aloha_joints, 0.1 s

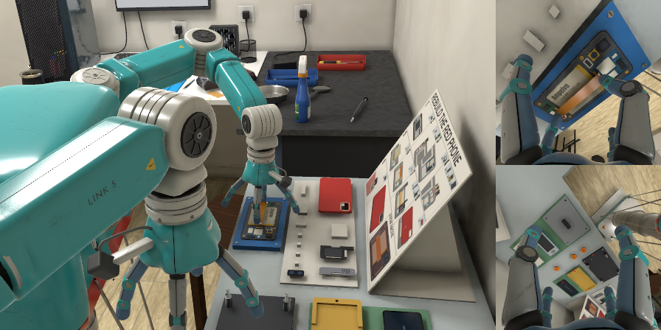R joints 102 95 -70 127 121 -98 -33, 315 -329 285, 0 0 -100, 0 100 0, 126, tips 0 -73 123, 72 0 123, 0 72 123, -72 0 123. L joints 77 71 -85 120 -92 74 -34, 381 283 40, -5 1 -100, -14 -99 0, 80, tips 0 47 123, 83 0 118, 0 -47 123, -83 0 118. Torso joints 413. Base. Camera 410 -782 687, -4 89 -45, 100 2 -5
[1.339, 1.247, -1.487, 2.097, -1.601, 1.288, -0.586, 0.63, 0.000, 0.047, 0.123, 0.083, 0.000, 0.118, 0.000, -0.047, 0.123, -0.083, 0.000, 0.118, 1.786, 1.660, -1.227, 2.221, 2.112, -1.706, -0.577, 1.00, 0.000, -0.073, 0.123, 0.072, 0.000, 0.123, 0.000, 0.072, 0.123, -0.072, 0.000, 0.123, 0.413, 0.000, 0.000, 0.000]

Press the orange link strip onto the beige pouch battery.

[1.338, 1.245, -1.487, 2.094, -1.598, 1.290, -0.588, 0.52, 0.000, 0.043, 0.123, 0.083, 0.000, 0.118, 0.000, -0.040, 0.123, -0.083, 0.000, 0.119, 1.786, 1.660, -1.227, 2.222, 2.112, -1.706, -0.577, 1.00, 0.000, -0.073, 0.123, 0.072, 0.000, 0.123, 0.000, 0.072, 0.123, -0.072, 0.000, 0.123, 0.413, 0.000, 0.000, 0.000]
